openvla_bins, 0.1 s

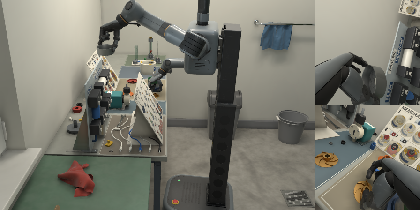R -20 -90 2437, 3 97 25, -98 7 -17, 17, tips 17 23 107, 26 69 109, 6 44 75, -13 40 67. L -247 -281 1671, -29 96 7, 85 29 -44, 51, tips 17 -2 124, 28 -95 125, 6 -45 63, -14 -43 56. Base. Camera 949, 1 -91 -41

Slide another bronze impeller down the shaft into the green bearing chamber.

128 128 130 128 130 129 45 128 128 128 128 128 128 128 128 128 128 128 128 128 128 128 128 128 128 96 128 128 128 128 128 128 128 128 128 128 128 128 128 128 128
